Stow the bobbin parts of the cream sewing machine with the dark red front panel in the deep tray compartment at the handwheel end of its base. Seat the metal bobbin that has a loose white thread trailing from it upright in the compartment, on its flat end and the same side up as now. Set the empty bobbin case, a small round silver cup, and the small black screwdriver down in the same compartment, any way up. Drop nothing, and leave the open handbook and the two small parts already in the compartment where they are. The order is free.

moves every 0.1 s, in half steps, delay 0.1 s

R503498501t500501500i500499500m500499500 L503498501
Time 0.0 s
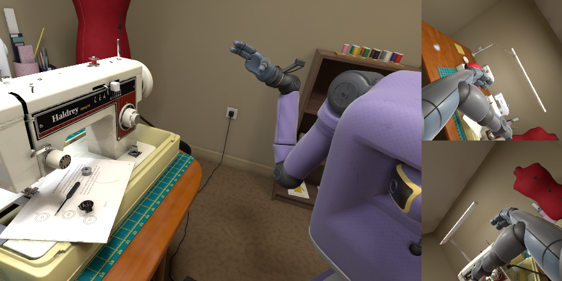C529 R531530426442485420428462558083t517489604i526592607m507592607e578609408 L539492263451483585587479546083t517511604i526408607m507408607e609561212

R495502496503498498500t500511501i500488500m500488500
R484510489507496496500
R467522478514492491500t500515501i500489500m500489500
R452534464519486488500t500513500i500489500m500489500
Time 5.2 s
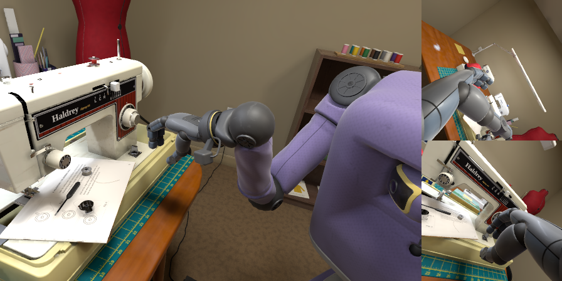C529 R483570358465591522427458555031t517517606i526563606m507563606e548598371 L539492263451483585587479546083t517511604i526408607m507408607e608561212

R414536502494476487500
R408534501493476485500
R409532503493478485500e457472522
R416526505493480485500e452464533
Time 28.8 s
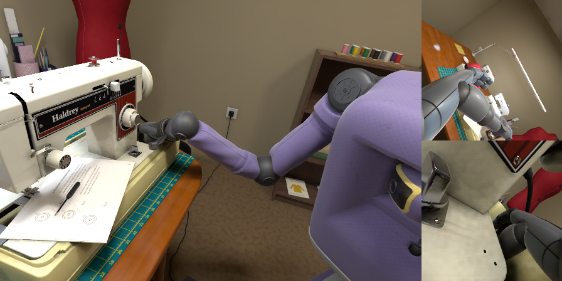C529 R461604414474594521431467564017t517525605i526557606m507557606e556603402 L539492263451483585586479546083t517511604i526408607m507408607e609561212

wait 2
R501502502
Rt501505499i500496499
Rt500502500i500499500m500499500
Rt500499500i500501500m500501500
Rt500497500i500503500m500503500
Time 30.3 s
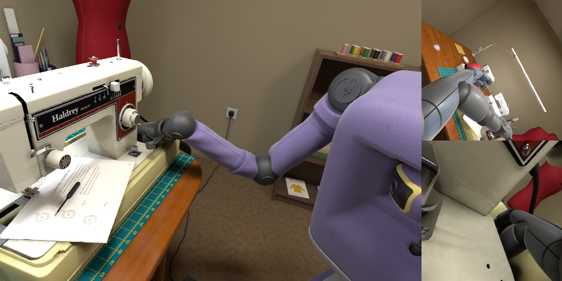C529 R461604414475594521431467564023t517522605i526560607m507560607e556603402 L539492263451483585587479546083t517511604i526408607m507408607e609561212

R528460477505492504500t500499500
R532452473505490504500
R532446473505492504500i500501500m500501500e501500506
R536444478507492507500
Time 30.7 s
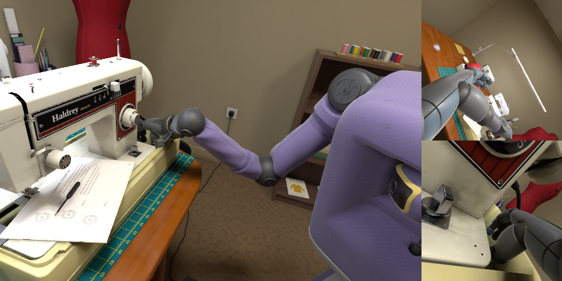C529 R467596409471593523428463559025t517519606i526560607m507560607e558604402 L539492263451483585587479546083t517511604i526408607m507408607e608561212

R543444482508490509500
R557448485509488511500
R564454478509488511500t500501500i500499500m500499500
R548464453508484509500t500505499i500497499m500498499
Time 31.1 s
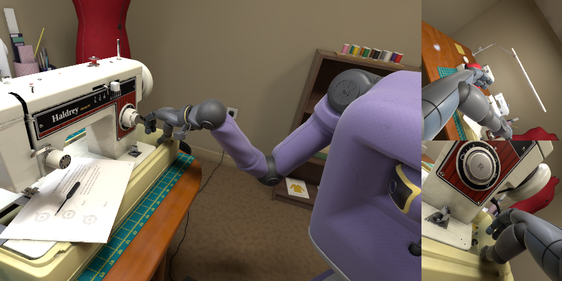C529 R477584405462589526427454551025t517520606i526561607m507561607e564606405 L539492263451483585587479546083t517511604i526408607m507408607e608561212

R523472424504482507500t500503500i500497500m500497500
R503478406502480503500t500504499i500498499m500499499e477498467
R488482399498480501500t500499500i500501500m500501500e465494459
R477486399497480499500t500503500i500498500m500499500e457490451
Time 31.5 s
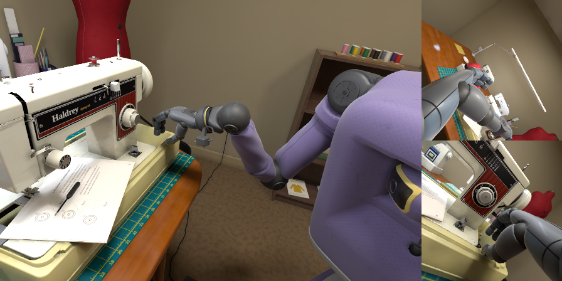C529 R481579391456586524424450541019t517523605i526558606m507558606e563606401 L539492263451483585587479546083t517511604i526408607m507408607e608561212

R468490400496482498500t500506499i500495499m500498500e456486445
R460492402496482493500t500507499i500494499m500497500
R450496406494480490500t500497501i500501501m500501501
R440502412491480486500i500502501m500502501
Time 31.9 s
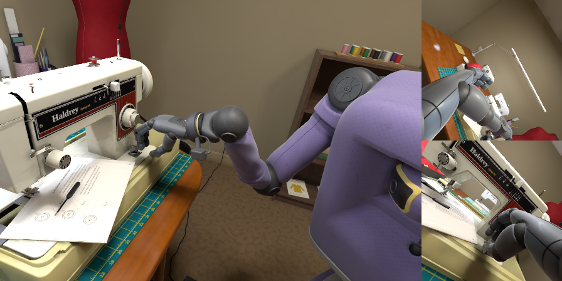C529 R473578367456589514416454529011t517529605i526555606m507555606e551602387 L539492263451483585587479546083t517511604i526408607m507408607e609561212

R432506422488480481500e443462451
R427510440488482477500e435452472
R427512459490486476500t500499500e437446486
R444512479490492480500e455456488
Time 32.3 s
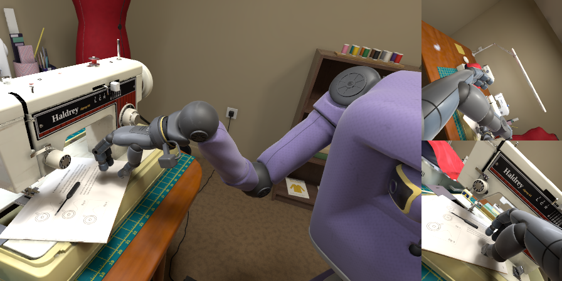C529 R458580350469595503407469520019t517523606i526557607m507557607e539593379 L539492263451483585586479546083t517511604i526408607m507408607e608561212

R464508492493496485500
R484502501
hold
hold
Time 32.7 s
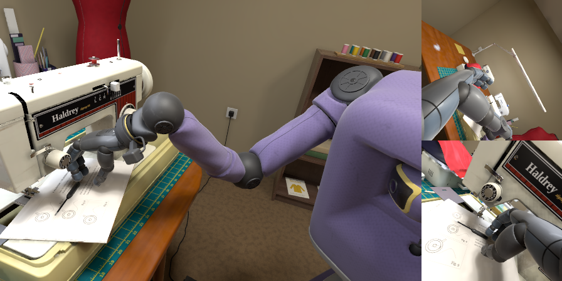C529 R451582348478597499404478518019t517523606i526557607m507557607e535589378 L539492263451483585587479546083t517511604i526408607m507408607e609561212

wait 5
R501498502
hold
hold
hold
R497498502497498495500
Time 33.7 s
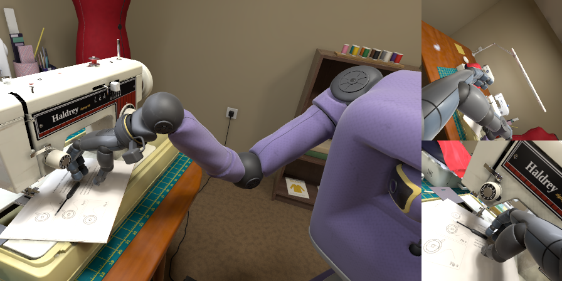C529 R451582348477597499404478519019t517523606i526557607m507557607e535589378 L539492263451483585587479546083t517511604i526408607m507408607e609561212

R491498501496498490500
R486500500498498489500
R485502498498498489500
R486502500497498488500
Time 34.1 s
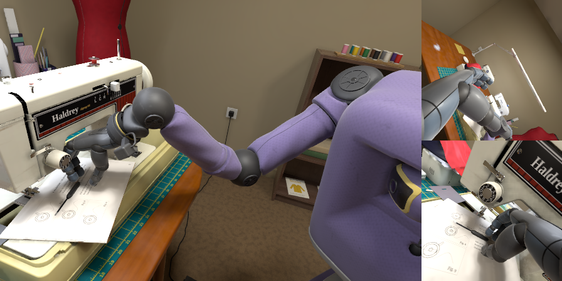C529 R448583348485599496403486517019t517523606i526557607m507557607e532585376 L539492263451483585587479546083t517511604i526408607m507408607e609561212

R487502499497498488500
R489504497496498490500
R491506496496500490500
R493508497498500489500
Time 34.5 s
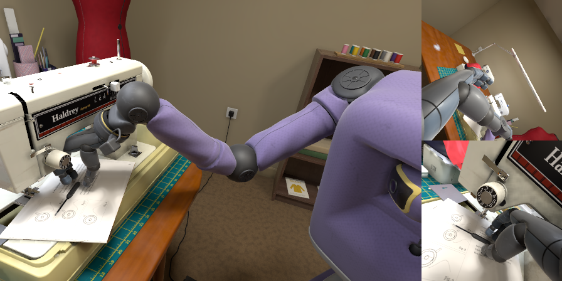C529 R446584347493600494402494517019t517523606i526557607m507557607e530582375 L539492263451483585587479546083t517511604i526408607m507408607e609561212

R497506495498498489500
hold
hold
hold
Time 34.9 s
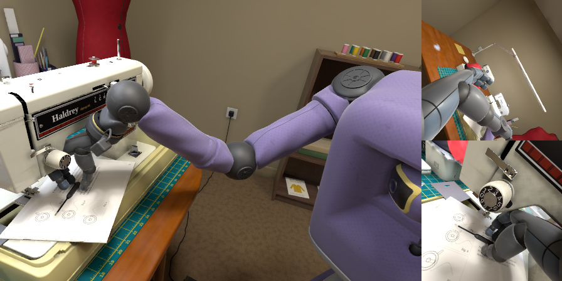C529 R445586346499600493401500516019t517523606i526557607m507557607e528580374 L539492263451483585587479546083t517511604i526408607m507408607e609561212

Rt500503499i500498499m500499499
R501498502t500505499i500497499m500498500
Rt500502500i500499500m500499500
Rt500503500i500498500
Rm500499500
Rt500501500i500499500
Rt500502499i500498499m500499500
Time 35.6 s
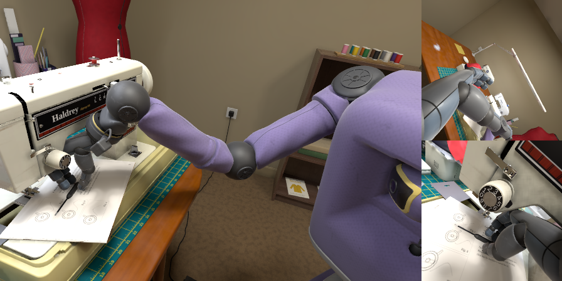C529 R445586347499600493401500516011t517528605i526555606m507555606e528580374 L539492263451483585587479546083t517511604i526408607m507408607e609561212

Rt500501500i500499500
R508496502t500503500i500498500
R520496502500498500500t500502500
R524498501502494499500t499499500i500501500
R522498501502490499500i500499500m500499500
